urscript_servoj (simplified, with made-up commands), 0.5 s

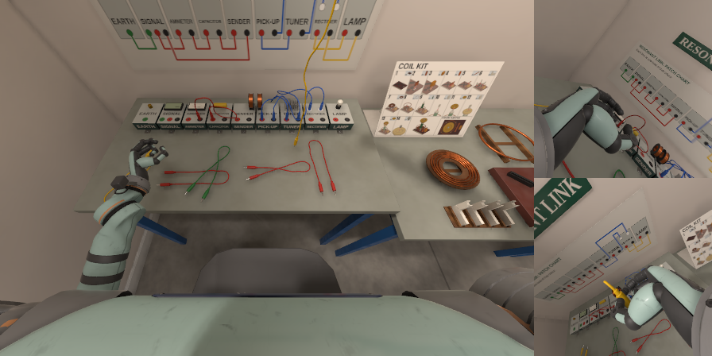R joints 110 85 -72 113 -99 60 -67, 500 -143 506, 27 90 -35, 77 -42 -47, 0, tips 16 30 89, 16 47 91, 6 38 52. L joints -15 24 4 130 15 -23 112, 434 291 199, 76 -65 0, -65 -76 0, 11, tips 15 -23 90, 14 -57 91, 5 -37 62. Torso joints 286. Base. Head 0 55. Camera 105 0 578, 50 0 -86, 0 -100 0
right: servoj([1.9186, 1.4911, -1.2637, 1.9750, -1.7209, 1.0464, -1.1734])
right: rq_move(255)
right: set_thumb([0.016, 0.030, 0.089])
right: set_index([0.016, 0.047, 0.091])
right: set_middle([0.006, 0.038, 0.052])
left: servoj([-0.2577, 0.4201, 0.0667, 2.2747, 0.2576, -0.4031, 1.9576])
left: rq_move(219)
left: set_thumb([0.015, -0.023, 0.090])
left: set_index([0.014, -0.057, 0.091])
left: set_middle([0.005, -0.037, 0.062])
set_torso([0.286])
set_base([0.000, 0.000, 0.0000])
set_head([0.0006, 0.9616])

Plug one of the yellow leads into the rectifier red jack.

right: set_thumb([0.018, 0.048, 0.079])
right: set_index([0.021, 0.028, 0.075])
left: set_thumb([0.014, -0.023, 0.090])
set_head([0.0001, 0.9595])
